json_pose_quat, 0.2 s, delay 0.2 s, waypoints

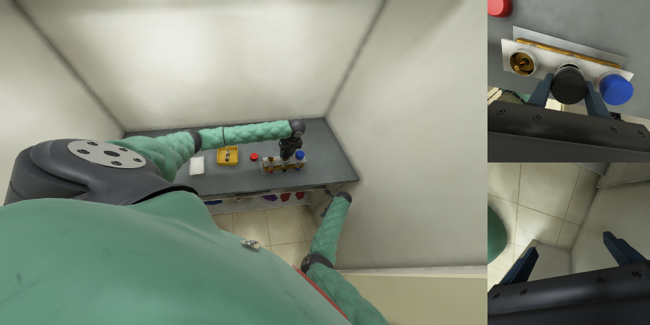R 732 -233 577, 0 0 -100, 95 -30 0, 110. L 726 154 927, -1 0 -100, 67 -74 0, 51. Base. Head 34 55. Camera 124 43 1677, 46 32 -83, 56 -83 0
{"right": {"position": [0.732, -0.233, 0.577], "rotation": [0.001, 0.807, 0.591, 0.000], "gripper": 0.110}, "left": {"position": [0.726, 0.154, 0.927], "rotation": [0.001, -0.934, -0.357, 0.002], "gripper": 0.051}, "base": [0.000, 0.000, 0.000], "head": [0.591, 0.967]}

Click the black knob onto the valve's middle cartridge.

{"right": {"position": [0.732, -0.233, 0.576]}, "left": {"position": [0.726, 0.154, 0.919], "rotation": [0.001, -0.934, -0.358, 0.001], "gripper": 0.041}}
